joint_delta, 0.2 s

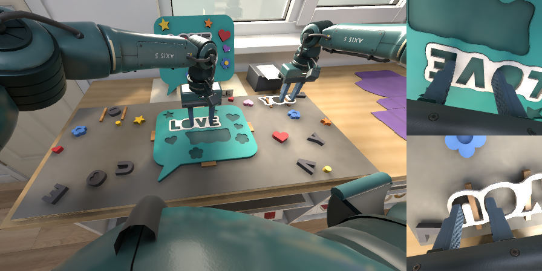R joints 113 60 -125 72 -74 79 16, 508 -470 36, 1 0 -100, 16 99 0, 32. L joints 106 -15 -117 56 -59 75 55, 478 -125 34, 0 0 -100, 15 99 0, 50. Torso joints 264. Base. Head -16 48. Camera 105 -22 390, 64 -19 -74, -28 -96 0

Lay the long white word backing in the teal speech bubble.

R501500500501500500500491 L500500500501500499501515 B500500500
